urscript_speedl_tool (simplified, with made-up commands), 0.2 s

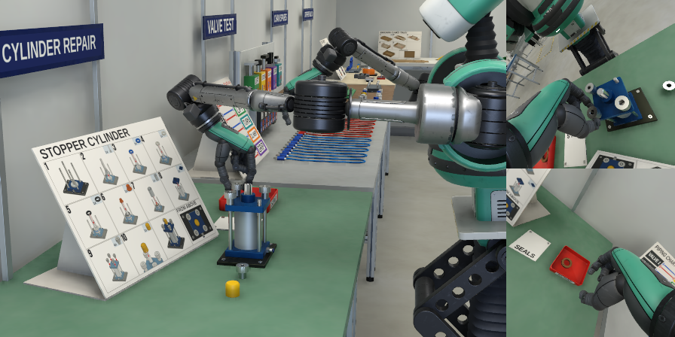R 115 294 1869, 0 100 0, -98 0 21, 22, tips 15 22 124, 15 73 126, 7 44 74, -10 40 66, -21 39 59. L -33 380 1535, 1 100 1, -100 1 -1, 10, tips 15 -29 124, 15 -63 125, 7 -45 63, -11 -43 56, -22 -42 51. Base. Camera 525, 0 22 98, 100 0 0

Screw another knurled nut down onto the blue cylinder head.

right: speedl(in_tool([0.000, 0.000, 0.000, 0.00, 0.00, 0.00]), a=5)
right: rq_move(197)
right: set_thumb([0.000, 0.000, 0.000])
right: set_index([0.000, 0.000, 0.000])
right: set_middle([0.000, 0.000, 0.000])
right: set_ring([0.000, 0.000, 0.000])
right: set_little([0.000, 0.000, 0.000])
left: speedl(in_tool([0.000, 0.001, -0.010, 0.00, 0.01, -0.74]), a=5)
left: rq_move(230)
left: set_thumb([0.003, 0.063, 0.017])
left: set_index([-0.007, -0.058, 0.015])
left: set_middle([0.000, 0.000, 0.000])
left: set_ring([0.000, 0.000, 0.000])
left: set_little([0.000, 0.000, 0.000])
set_base([0.000, 0.000, 0.00])
